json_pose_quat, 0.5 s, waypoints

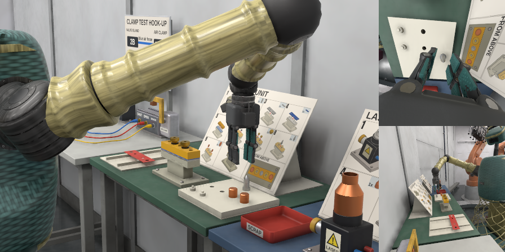R 682 -201 116, 0 1 -100, 92 -39 -1, 33. Camera -411 -1201 520, 65 73 -21, 74 -67 0
{"arm": {"position": [0.682, -0.201, 0.116], "rotation": [0.004, -0.832, -0.554, -0.002], "gripper": 0.033}}

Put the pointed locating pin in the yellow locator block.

{"arm": {"position": [0.683, -0.222, 0.106], "rotation": [0.003, -0.768, -0.641, 0.001]}}
